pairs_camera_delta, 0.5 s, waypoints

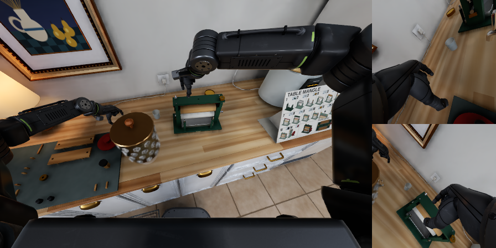R -2 -131 489, 0 61 79, -37 -73 57, 25, tips 12 13 104, 13 65 105, 6 36 62, -8 33 55, -17 33 50. L -397 -31 714, 0 61 79, -43 71 -55, 44, tips 15 -2 104, 12 -81 105, 5 -37 62, -8 -34 55, -18 -33 50. Base. Head 0 52. Camera 660, 0 -61 -79

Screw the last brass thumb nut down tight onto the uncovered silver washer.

R: position x=+2 y=-1 z=+1 thumb thumb_x=+0 thumb_y=+0 thumb_z=+0 index index_x=+0 index_y=+0 index_z=+0 middle middle_x=+0 middle_y=+0 middle_z=+0 ring ring_x=+0 ring_y=+0 ring_z=+0 little little_x=-1 little_y=+0 little_z=+0 | L: position x=+2 y=-1 z=+1 grip=+16 thumb thumb_x=-1 thumb_y=+12 thumb_z=+0 index index_x=+1 index_y=-8 index_z=-1 middle middle_x=+0 middle_y=+0 middle_z=-1 ring ring_x=+0 ring_y=+1 ring_z=+0 little little_x=+1 little_y=+1 little_z=+0 | base forward=-4 left=+5 turn_left=+0.4
